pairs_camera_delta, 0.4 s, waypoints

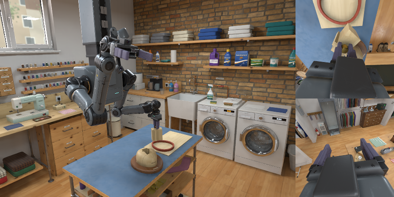R -33 -150 709, 61 36 -70, -77 7 -63, 94. L 77 250 1748, 4 97 24, 62 17 -77, 21. Base. Camera 903, -3 -97 -23

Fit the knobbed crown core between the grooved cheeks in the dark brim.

R: rotation rx=+0.0 ry=+0.0 rz=+0.0 | L: position x=-34 y=+16 z=-69 rotation rx=+0.8 ry=+26.5 rz=+6.5 grip=-21 | base forward=+0 left=+0 turn_left=+0.0
